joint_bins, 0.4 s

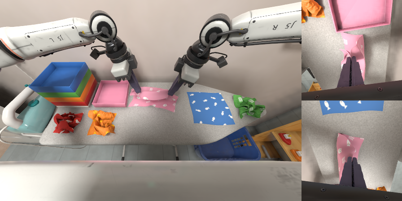R joints 117 37 -118 109 -69 59 -14, 439 -94 988, 5 25 -97, -97 22 1, 2. L joints 93 33 -88 100 -81 79 -24, 455 61 988, -1 -26 -97, 100 0 0, 2. Torso joints 386. Base. Head 0 55. Camera 142 0 1344, 57 0 -82, 0 -100 0

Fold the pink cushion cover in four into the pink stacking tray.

128 123 147 92 151 160 73 2 141 118 138 105 140 144 120 0 128 128 128 128 128 128
